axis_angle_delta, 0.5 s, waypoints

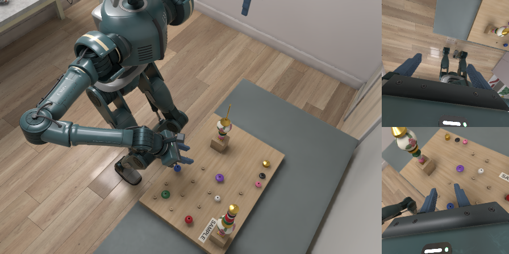R 472 -259 147, 46 54 -71, 76 -65 -1, 42. L 391 214 456, 0 0 -100, 0 -100 0, 110. Base. Camera 741 -745 1118, -28 50 -82, 82 57 7

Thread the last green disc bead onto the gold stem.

right position: 0.0 -12.4 -6.9; rotation: -0.01 -0.01 1.00 25.5
left position: 0.0 0.0 0.0
base: 0.0 0.0 0.0
